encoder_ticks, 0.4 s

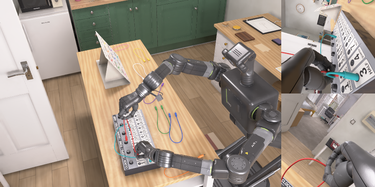R joints 125 5 -91 52 72 -61 44, 725 21 321, 33 6 -94, 93 17 34, 0, tips 17 40 107, 19 51 108, 7 45 63, -11 43 56, -22 42 51. L joints 94 32 -86 68 131 -36 -89, 694 59 90, 55 -31 -77, 6 94 -34, 0, tips 13 -39 124, 26 -57 127, 6 -49 124, -10 -43 56, -22 -42 51. Torso joints 174. Base. Camera 887 928 1213, -20 -75 -63, -95 31 -6
3467,2103,1008,2636,2869,1352,2547,0,17,40,107,19,51,108,7,45,63,-11,43,56,-22,42,51,3122,2416,1071,2827,3542,1642,1036,0,13,-39,124,26,-57,127,6,-49,124,-10,-43,56,-22,-42,51,174,0,0,2048

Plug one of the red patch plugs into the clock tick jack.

3467,2102,1008,2634,2870,1352,2546,0,21,61,92,24,31,92,7,45,63,-11,43,56,-22,42,51,3120,2414,1070,2825,3542,1641,1034,0,17,-52,119,22,-45,122,6,-46,122,-10,-43,55,-21,-42,51,174,0,0,2048
